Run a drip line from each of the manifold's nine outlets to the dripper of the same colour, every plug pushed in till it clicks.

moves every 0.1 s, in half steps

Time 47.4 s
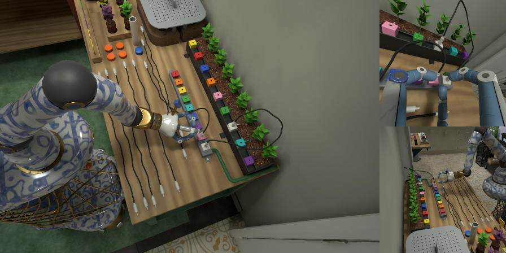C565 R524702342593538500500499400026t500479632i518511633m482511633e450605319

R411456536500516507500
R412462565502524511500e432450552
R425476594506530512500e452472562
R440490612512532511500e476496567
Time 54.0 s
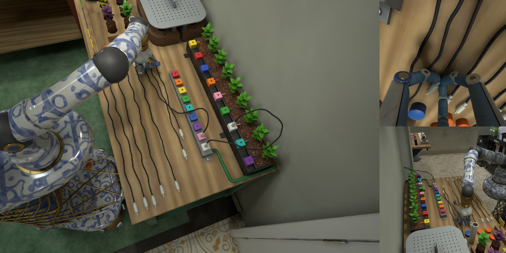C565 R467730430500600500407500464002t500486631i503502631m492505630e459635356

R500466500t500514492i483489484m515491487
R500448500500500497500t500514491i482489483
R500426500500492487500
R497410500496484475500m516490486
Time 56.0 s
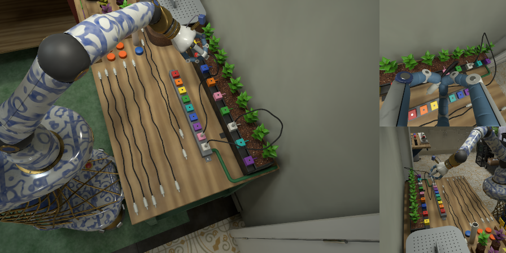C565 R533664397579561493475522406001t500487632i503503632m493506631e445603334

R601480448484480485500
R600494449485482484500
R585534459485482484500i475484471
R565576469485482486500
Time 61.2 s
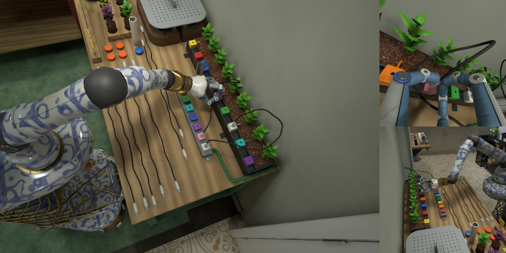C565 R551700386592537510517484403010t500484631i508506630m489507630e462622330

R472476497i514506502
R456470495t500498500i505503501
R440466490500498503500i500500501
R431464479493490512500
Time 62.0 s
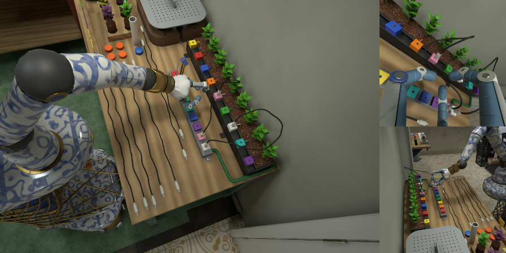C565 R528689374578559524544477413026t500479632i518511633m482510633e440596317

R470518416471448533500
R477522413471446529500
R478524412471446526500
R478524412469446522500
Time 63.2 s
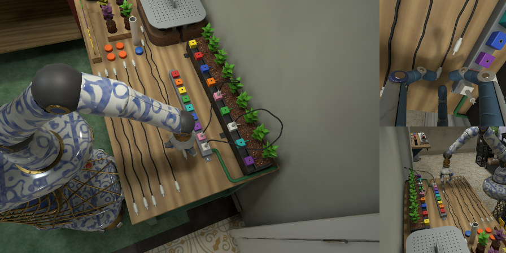C565 R515716331506599508596492527026t500479632i518510633m482510633e449604316

R501540498482478511500
R500522500491490506500
R500510500496498502500
hold
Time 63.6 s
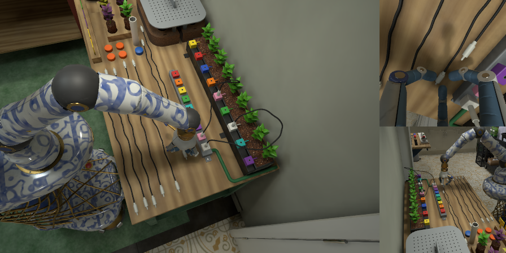C565 R515722331500600500593500536026t500479632i518510633m482510633e453608319

hold
R506518502
R512532504500502500500
R512536504
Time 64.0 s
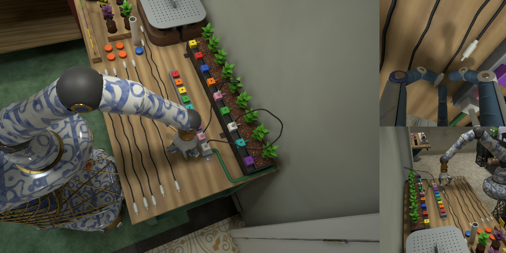C565 R516725331500600500593500536026t500479632i518510633m482510633e456611320

R505532504
R502526501
R500522500
R500512500
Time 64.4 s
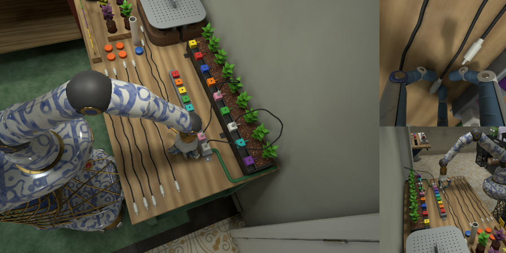C565 R517730332500600500594500535026t500479632i518510632m482510632e458614321

hold
hold
Rt500505500i496498500m504498500
hold
hold
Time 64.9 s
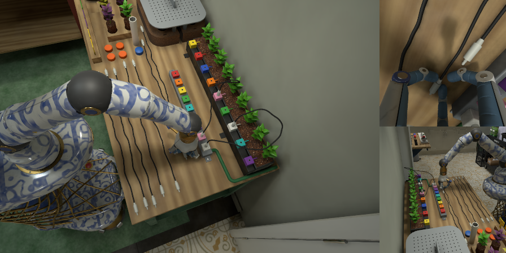C565 R517730332500600500594500535019t500483632i515509632m485509632e458614321

Rt500503501i496498501m504498501
Rt500503501m504498501
Rt500498500i496498500m500500501
Ri496497500
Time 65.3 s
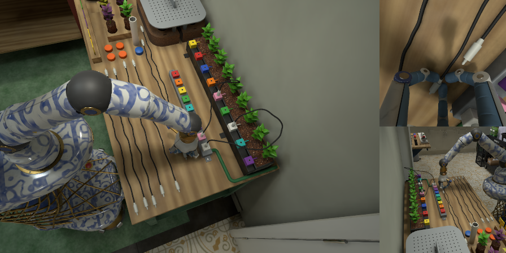C565 R517730332500600500594500535014t500484633i512507633m487508633e458614321

Ri496497500m498501500
Ri496498500
Ri496498500
Ri496498501
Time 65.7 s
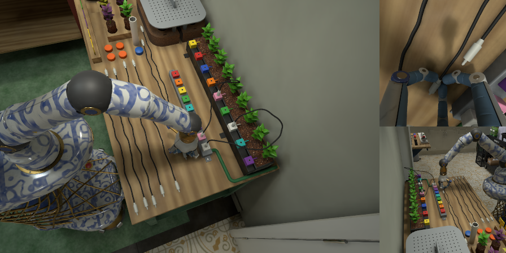C565 R517730332500600500594500535012t500482632i506504632m486508632e458614321

hold
Ri496498501
Ri496498501
Ri496498500
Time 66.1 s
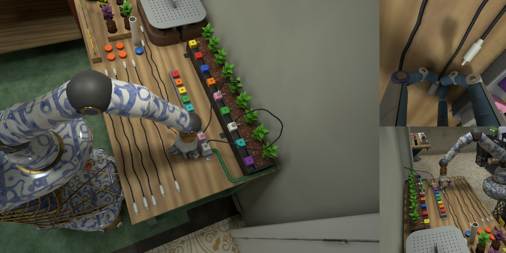C565 R517730332500600500594500535009t500482632i503502632m486508632e458614321

Rt500505498i496497496m505497497
Rt500513493i487492487m515491489
Rt500519487i480488476m523487479
R500500500t500518488m520489482
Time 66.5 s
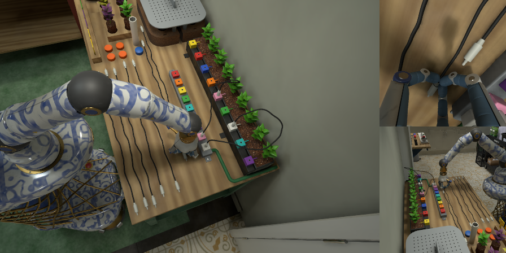C565 R517731332500600500594500535002t500485631i501501631m491505629e458614321

R500490500i480488478m519489484
R500474500t500513492i483490484m515492488
R500456500t500514492
R500438500501506496500i482489483m515491487
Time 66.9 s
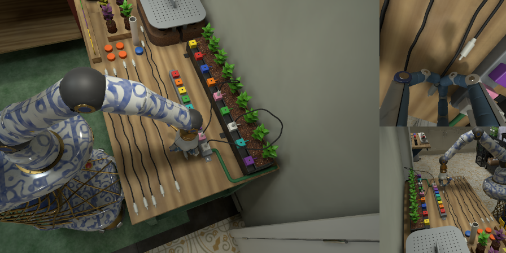C565 R517723332500600500594500535001t500486631i501502631m492506631e456611320

R498420499502518487500t500515490i481488481m517490485
R500402493505528479500t500517488i479486477m519488482
R503390482509536474500t500519486i477485474m521487479
R510394460513540472500t500520485i476485472m522487477
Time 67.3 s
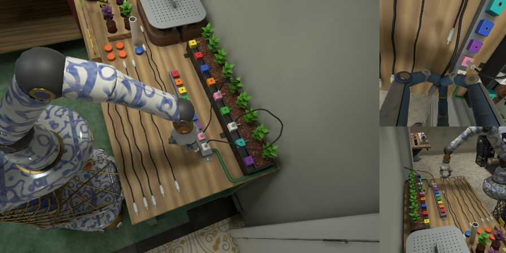C565 R518704330515599503598485516001t500487632i501502632m492505631e442597319

R518406436515540474500
R527424413517538473500
R532440399519538474500
R536450425522538474500m522486477
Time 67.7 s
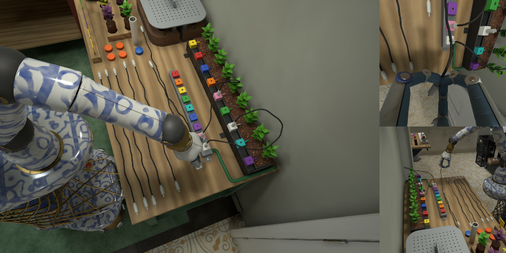C565 R525684311538592508591464480000t500488632i501502632m492505631e430590312

R541452478525536473500
R536462542526534475500i475484471
R522480591528534476500t500520485
R513494617531532475500
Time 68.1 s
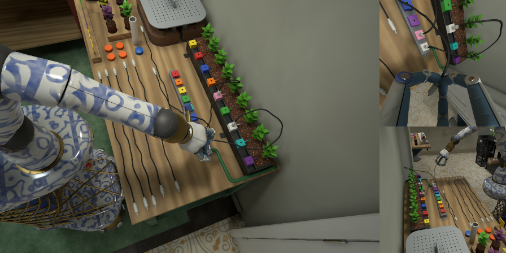C565 R532677323557581514574456449000t500488632i501502632m492505631e426588313

R510498624533530475500m522486476
R510510622537528477500t500520484
R510530617538526479500
R513564594538526479500e564536458
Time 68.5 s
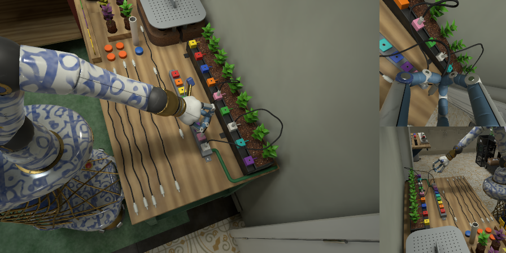C565 R534679346571568519556461427000t500488632i502502632m492505632e428588316

R512596561541524478500e599566427
R509602534545520479500e609590409
R507586518548518478500
R502566507545514479500
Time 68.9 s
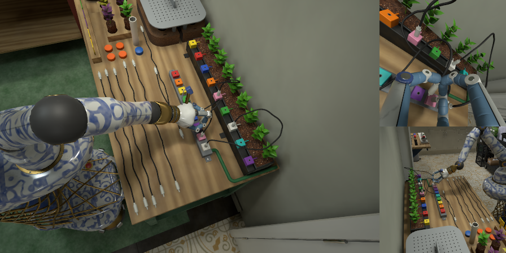C565 R537700355585547524535484408000t500488632i502502632m492505632e449606300

R500548503537510483500
R502530501526506489500
Rt500519486i476485473m521487478
Rt500515489i479487479m517489483
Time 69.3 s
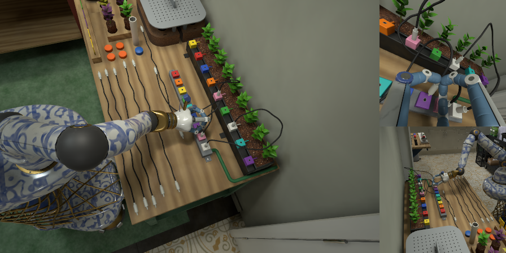C565 R537704355589538527531496405000t500488632i502502632m492505632e457619291

Rt500512492i483490485m513492488
Rt500510494i486491488m511493491
hold
hold
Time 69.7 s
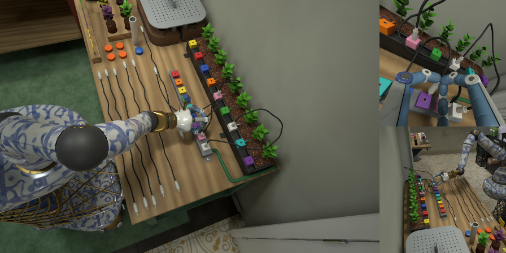C565 R537704355589538527531496405001t500487633i501502633m492506632e457619291

Rt500511493
hold
R496506499
R494510498502500501500
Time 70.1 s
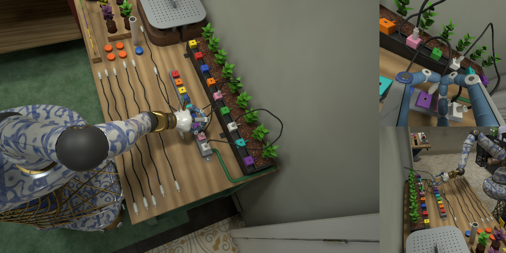C565 R536705355588538528531496405001t500487633i501502633m492506632e457620291

R492512497503502500500
R492512497503502500500
R496510499
R497510500
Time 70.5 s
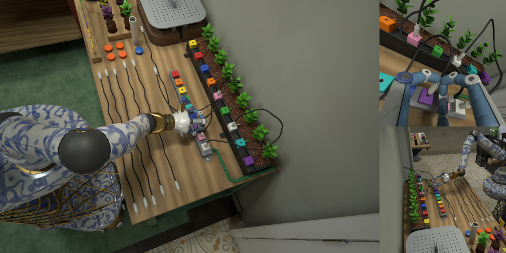C565 R535707354589537527530498405001t500487633i501502633m492506632e458621290

R499512502
R500512500
R497508498
R491504496
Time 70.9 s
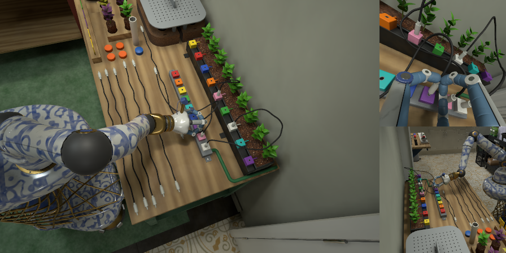C565 R535708354589537527530498405001t500487633i501502633m492506632e459623290

R488502496i485490487m512492490
R485504496t500513491i483489483m514491487
R485506496t500515489i481488480m517489484
R486506495t500517487i478486476m519488481
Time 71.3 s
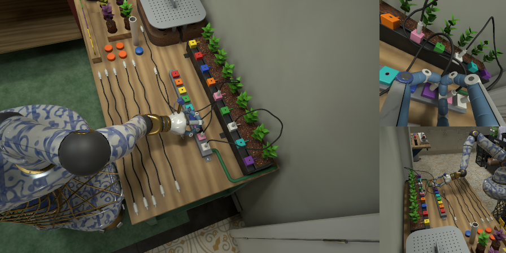C565 R532708353589537527530498405001t500487633i501502633m492505632e458622289

R490508497t500518486i478486475m520488480
Rt500515489i480488480m517490484
Rt500513491i483489484m514491487
Rt500510493i486491488m511493491
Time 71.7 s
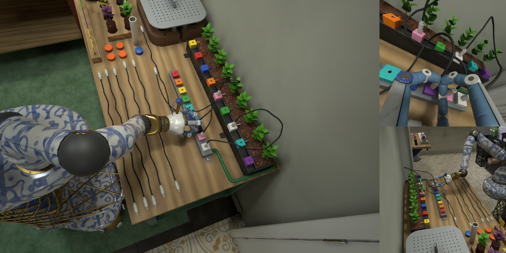C565 R531708353589537527530498405001t500487633i501502633m492505632e458622289

Rt500508495i489493491m508495493
Rt500505497i493495495m504497497
R500508497t500505497i494495495m504497497
R500516497m504497497
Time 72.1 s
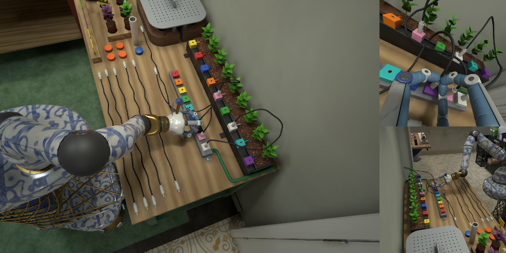C565 R531708353589537527530498405002t500486634i501502634m491506633e458622289

R501522498
R500522500
R500524500
R500526500
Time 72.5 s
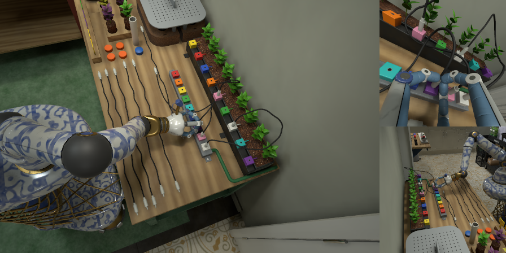C565 R531710353589536528530498405004t500485634i505502635m494506631e459624289

R501526498t500507496i490495493m503496497
Ri488495492m503496497
R500518497t500508495i487494491
R500510497t500509495i486494491m504495497
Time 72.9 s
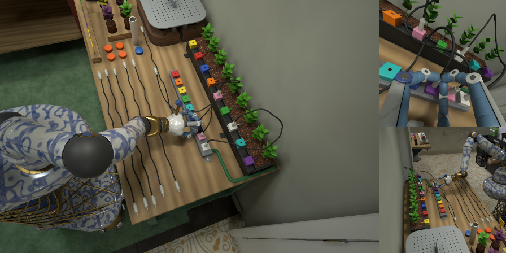C565 R531710353589536528530498405003t500485634i506502635m494506631e460625289

R500502497t500509494i486493490m505495496
Rt500510494i485493489m505495495
hold
Rt500511493i484492488m507495494
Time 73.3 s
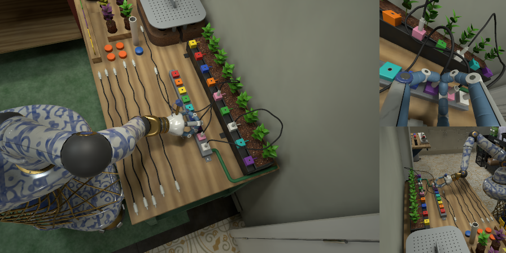C565 R531710353589537527530498405003t500486634i506501635m494505631e459623289

Ri483492487
Rt500512492i482492486m508494493
Ri482491485
R501512498t500513491i481491484m509493492
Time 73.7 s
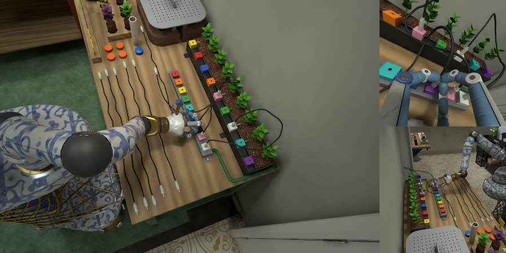C565 R531710353589537528530498405002t500486634i506501635m494505631e459623289

R501516498m510493491
R501522498t500514490i480490483
R501526498i479490482m510492490
R501528498t500515489i479489481m511492489
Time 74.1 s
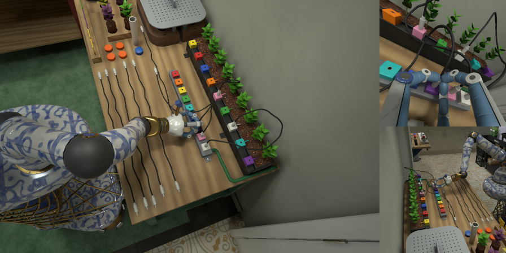C565 R531711353589536528530498405002t500486634i506502635m495505630e460625289

R501526498i478489480m511491489
Rm512491489
Rt500516488i477488479m512491488
Ri476488478m513490487
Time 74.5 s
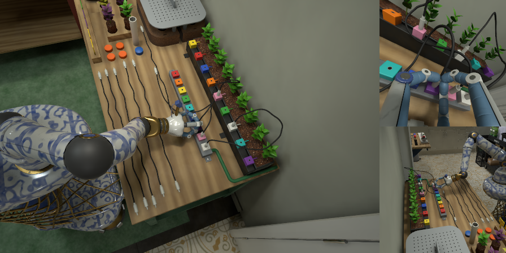C565 R531711353589536528530498405002t500486634i506502635m495505630e460626289

hold
R501518498t500517487i475488477m514490486
R501512498t500518487i475487476
R504510498t500518486i474487475m515489485
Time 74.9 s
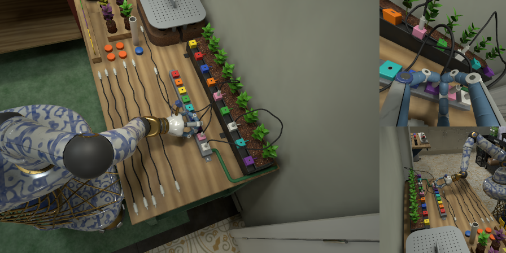C565 R530711353589537528531498405002t500486634i506502635m495505630e460625289

Rt500519486i474487474m515489484
Rt500519485i473486473m516488483
Ri473486472
Rt500520484i472486471m517488481
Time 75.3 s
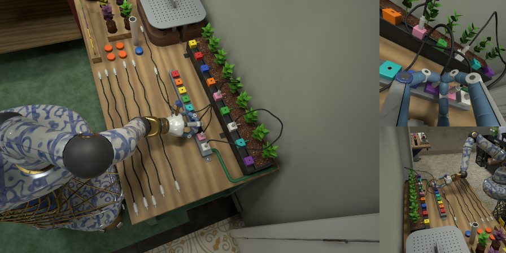C565 R531711353589537528531498405002t500486634i506501635m495505630e460625289

R501510498t500518486i475488475m515489484
R503506500t500509492i489495487m504495493
R501502498t500497498i506505496m492503500
R497498498t500493499i512509498m487505502
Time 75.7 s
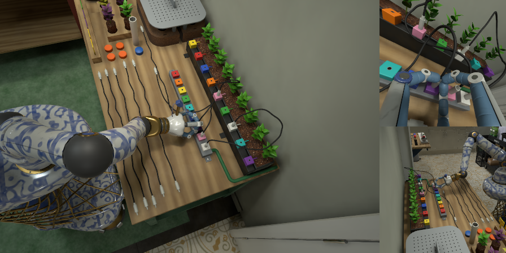C565 R531711353589537527530498405006t500485632i507504631m492506629e459624289

R489490494t500492500i514509499
R480480493
R466474489t500498500i504502501
R450466488
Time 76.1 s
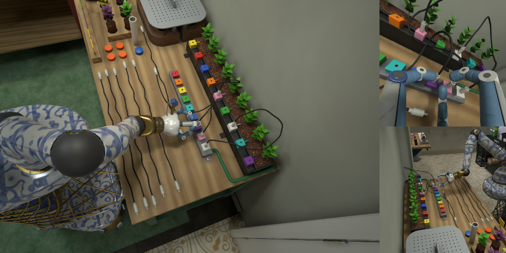C565 R525706351589537527530498405027t500478632i519511632m482510632e456619288

R432458497502506507500t500501500e449434505
R414452516506514519500e435412534
R417460545509526529500e438408574
R432478582513536537500e459432602
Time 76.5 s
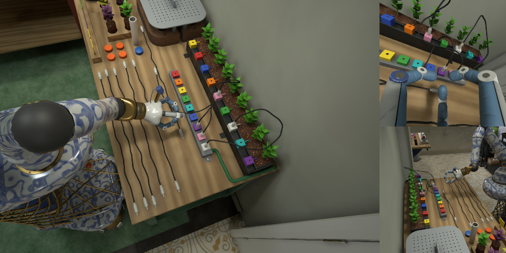C565 R508697356585550517517506402026t500479632i519511633m482510632e445603295

R448496608517542540500e486464606
R458504618521544538500e509494596
R462506621524544535500e525516583
R464508620527544535500e534530575
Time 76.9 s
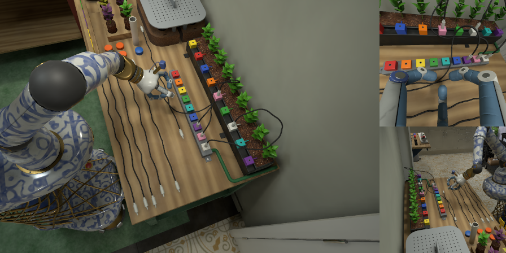C565 R498697382572570502481523405026t500479632i519511633m482510632e447602316

R465510618527546535500e536540572
R464510615528546536500e535548571
R464512615527546537500e532552571
R467516615527550540500e530560574
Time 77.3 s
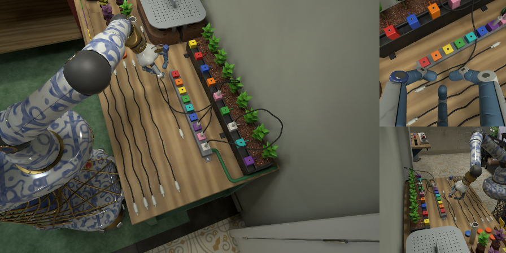C565 R489700407549587496442529424026t500479632i519511633m482510632e455612332

R472534606526552542500e529570571
R476562589524552545500
R486578562519548544500
R496580532515544541500
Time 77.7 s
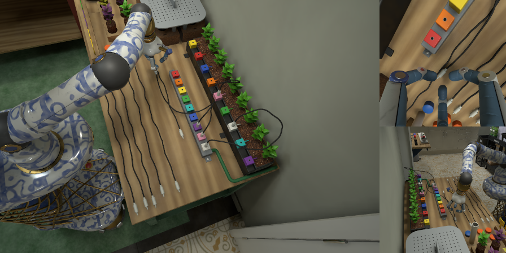C565 R484713424516599497411513456026t500479632i519511633m482510632e461630347

R503566510511536533500
R503548500506524522500
R501530498503514512500
R501514498501506506500
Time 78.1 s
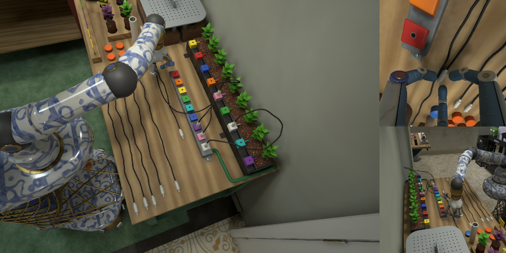C565 R484722425500600500404500472026t500479632i519511633m482510632e465641348

hold
hold
hold
R494510495500498500500
R486520492500496500500
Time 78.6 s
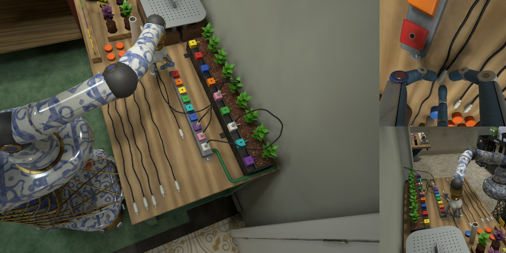C565 R483722425500600500404500472026t500479632i519511633m482510632e465641348

R488526493
R494528498
R498524499
R498516499
